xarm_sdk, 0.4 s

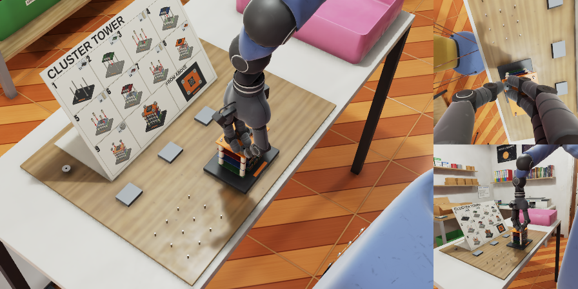R 501 -14 142, -2 1 -100, 100 3 -2, 4, tips 0 -14 177, 15 12 178, -15 13 178. Camera -79 463 1088, 51 -35 -78, -57 -82 0
arm.set_servo_cartesian([500.8, -13.9, 141.9, -179.0, -0.4, 91.8])
arm.set_gripper_position(25)
arm.move_thumb(0.0, -14.5, 176.6)
arm.move_index(15.2, 12.2, 177.7)
arm.move_middle(-15.2, 12.8, 178.0)

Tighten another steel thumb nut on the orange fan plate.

arm.set_servo_cartesian([501.2, -12.5, 139.1, -178.9, -0.1, 60.1])
arm.set_gripper_position(24)
arm.move_thumb(0.0, -13.7, 176.6)
arm.move_index(15.2, 12.3, 177.9)
arm.move_middle(-15.2, 12.7, 178.1)
